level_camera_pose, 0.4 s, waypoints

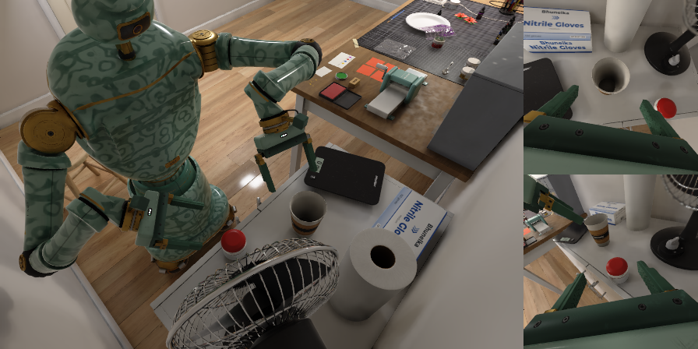R -157 581 315, 88 47 8, 10 0 -100, 91. L 64 552 427, 31 79 -53, -87 0 -50, 110. Camera 709, -1 79 62, 100 2 0
R461645329588547508510500400091 L516638357531579447413500450110

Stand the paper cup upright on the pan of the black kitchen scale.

R461645329588547508509499400091 L525661342530580448413500450109
